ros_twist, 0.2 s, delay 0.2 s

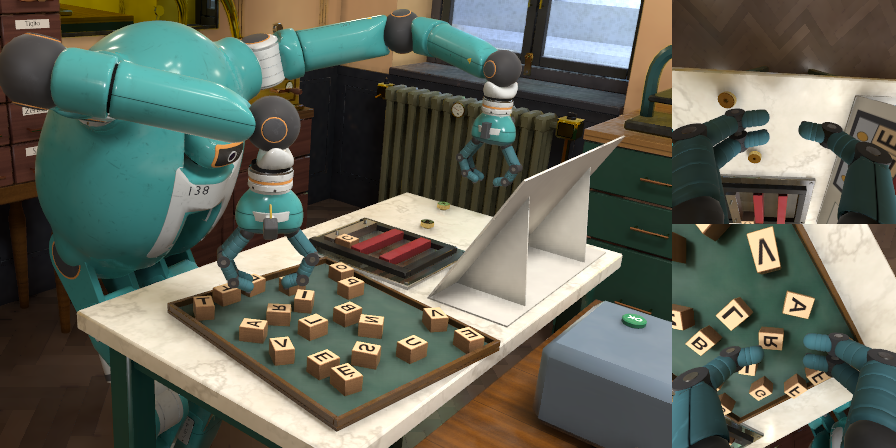R 509 -319 65, 0 0 -100, -77 -64 0, 38, tips 0 -29 130, 12 27 131, -12 27 131. L 581 340 80, 0 0 -100, 99 -13 -1, 28, tips 0 23 130, 12 -22 131, -12 -22 131. Base. Camera 1077 -1113 523, -47 81 -34, 85 52 6

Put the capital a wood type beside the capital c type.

right_twist: {linear: {x: 0.005, y: -0.032, z: -0.017}, angular: {x: -0.02, y: -0.01, z: -0.28}}
right_gripper: {position: 0.039}
right_thumb: {thumb_x: 0.000, thumb_y: 0.000, thumb_z: 0.000}
right_index: {index_x: 0.000, index_y: 0.000, index_z: 0.000}
right_middle: {middle_x: 0.000, middle_y: 0.000, middle_z: 0.000}
left_twist: {linear: {x: 0.000, y: 0.000, z: 0.000}, angular: {x: 0.00, y: 0.00, z: 0.00}}
left_gripper: {position: 0.028}
left_thumb: {thumb_x: 0.000, thumb_y: 0.000, thumb_z: 0.000}
left_index: {index_x: 0.000, index_y: 0.000, index_z: 0.000}
left_middle: {middle_x: 0.000, middle_y: 0.000, middle_z: 0.000}
cmd_vel: {linear: {x: 0.000, y: 0.000}, angular: {z: 0.00}}
